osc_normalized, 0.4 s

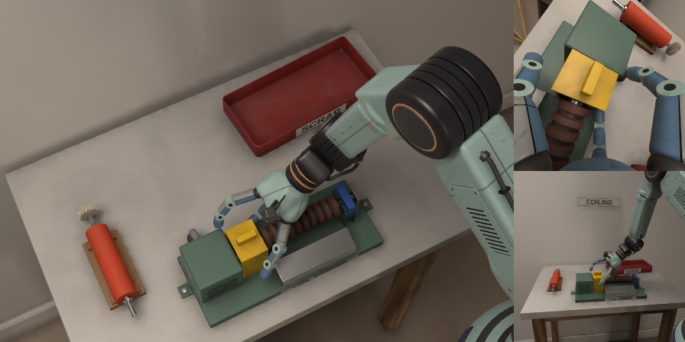R 473 -116 885, 51 48 -71, 69 -73 0, 107, tips 0 -86 145, 42 25 147, -42 25 147. Base. Camera 284 392 2109, 14 -45 -88, -96 -29 -1

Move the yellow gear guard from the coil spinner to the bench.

[0.000, 0.000, 0.000, 0.000, 0.000, 0.000, 0.19, 0.000, 0.208, 0.035, -0.133, -0.080, -0.005, 0.133, -0.080, -0.005, 0.000, 0.000, 0.000]
